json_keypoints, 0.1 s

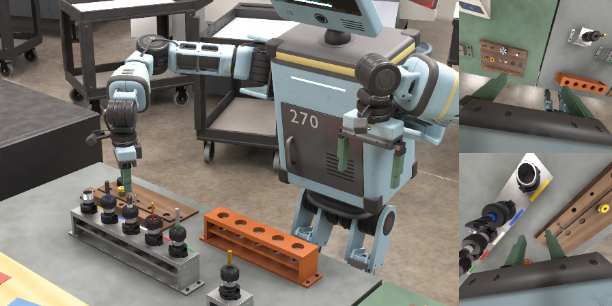R 483 -359 156, 0 0 -100, -56 -83 0, 39. L 457 357 402, -1 -1 -100, 0 -100 1, 110. Base. Camera 1644 998 1021, -70 -59 -40, -65 76 0
{"right": {"points": [483.4, -359.3, 276.3, 499.8, -334.5, 156.3, 466.7, -383.8, 156.3]}, "left": {"points": [457.3, 357.6, 521.6, 456.7, 291.9, 402.0, 456.6, 421.9, 401.2]}, "base": [0.0, 0.0, 0.000]}

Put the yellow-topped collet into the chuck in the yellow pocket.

{"right": {"points": [452.2, -401.0, 262.0, 464.8, -374.1, 142.1, 439.5, -427.7, 142.0]}, "left": {"points": [457.7, 357.3, 521.3, 457.1, 291.7, 401.7, 457.0, 421.7, 401.0]}}
